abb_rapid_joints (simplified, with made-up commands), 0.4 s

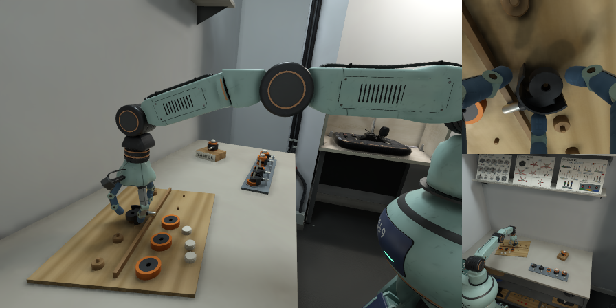R joints -5 79 28 -1 64 40, 709 59 44, 6 0 -100, 82 -57 5, 60, tips 0 -38 147, 33 19 146, -33 19 147. Torso joints 307. Base. Camera 341 527 391, 23 -93 -29, -96 -26 9
MoveAbsJ [-4.6,79.2,27.8,-0.6,64.0,39.9], v10, fine, tool0;
g_MoveTo 59.7;
Set_thumb [0.0,-38.2,147.0];
Set_index [32.9,18.6,146.3];
Set_middle [-32.7,18.6,146.6];
Set_torso [306.5];
Set_base [0.0,0.0,0.0];

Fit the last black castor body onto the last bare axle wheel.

MoveAbsJ [-4.6,80.1,27.2,-0.6,63.5,39.9], v20, fine, tool0;
g_MoveTo 59.8;
Set_index [33.4,18.7,146.3];
Set_middle [-32.6,18.6,146.7];
